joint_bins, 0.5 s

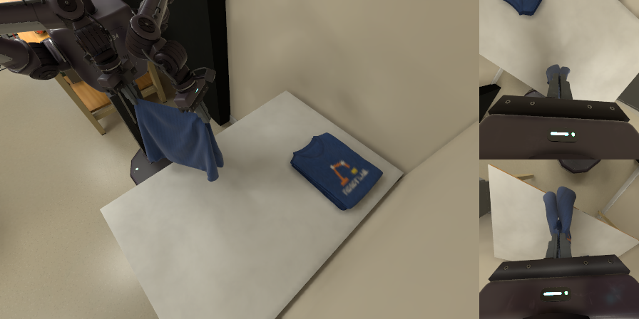R joints 145 28 -107 116 -70 38 152, 402 -47 400, 16 9 -98, -50 87 0, 3. L joints 134 -1 -131 63 -75 36 -4, 630 87 402, 30 17 -94, 50 -87 0, 3. Torso joints 759. Base. Camera 1080 -161 942, -41 35 -84, 66 76 0

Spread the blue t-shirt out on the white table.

131 144 125 140 130 130 100 1 141 137 128 159 127 128 166 0 128 128 128 128
